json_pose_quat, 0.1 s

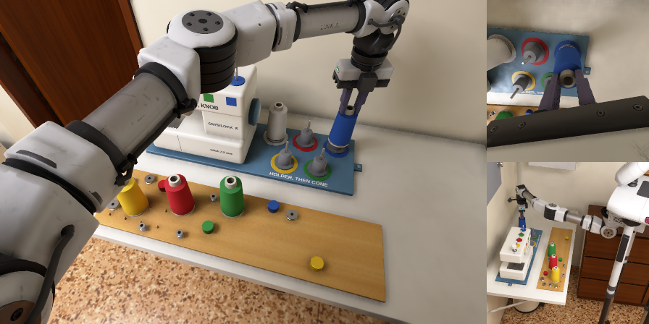R 919 -116 155, 0 0 -100, 58 -82 0, 24. Base. Camera 324 -201 588, 54 37 -76, 55 -83 -1
{"arm": {"position": [0.919, -0.116, 0.155], "rotation": [0.002, 0.953, 0.303, 0.002], "gripper": 0.024}, "base": [0.000, 0.000, 0.000]}

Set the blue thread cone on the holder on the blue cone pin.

{"arm": {"position": [0.919, -0.116, 0.151], "gripper": 0.019}}
